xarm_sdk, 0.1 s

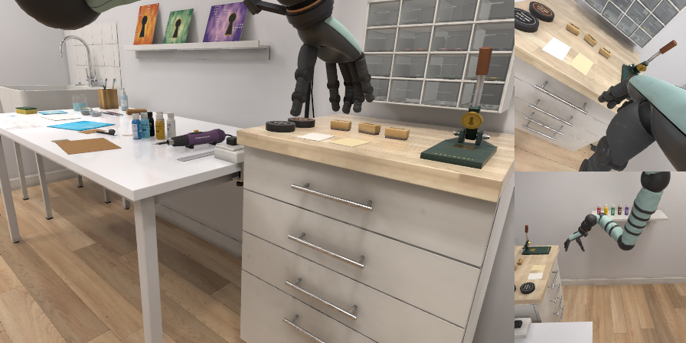R 422 -229 246, 0 0 -100, 100 0 0, 96, tips 15 -12 123, 26 105 124, 5 106 125, -16 106 122, -40 102 103. Base. Camera -25 -573 301, 64 71 -29, 75 -66 3
arm.set_servo_cartesian([422.4, -228.9, 245.9, 179.8, 0.0, 89.9])
arm.set_gripper_position(850)
arm.move_thumb(15.0, -12.0, 123.1)
arm.move_index(25.9, 105.4, 124.4)
arm.move_middle(5.0, 106.3, 125.3)
arm.move_ring(-16.1, 106.2, 121.7)
arm.move_little(-39.7, 102.0, 103.2)
base.move(0.0, 0.0, 0.0)

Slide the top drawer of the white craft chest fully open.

arm.set_servo_cartesian([422.8, -228.2, 246.0, 179.9, 0.1, 89.9])
base.move(27.3, 48.6, -4.9)
